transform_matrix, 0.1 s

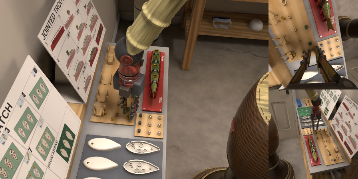R 564 63 52, -1 -1 -100, -100 8 1, 17. Base. Camera 397 633 852, 17 -63 -76, -96 -28 2
matrix: -0.076 -0.997 -0.008 0.564 -0.997 0.076 -0.005 0.063 0.006 0.008 -1.000 0.052; gripper: 0.017
base: 0.000 0.000 0.000

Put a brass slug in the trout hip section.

matrix: -0.076 -0.997 -0.006 0.565 -0.997 0.076 -0.001 0.063 0.002 0.006 -1.000 0.051
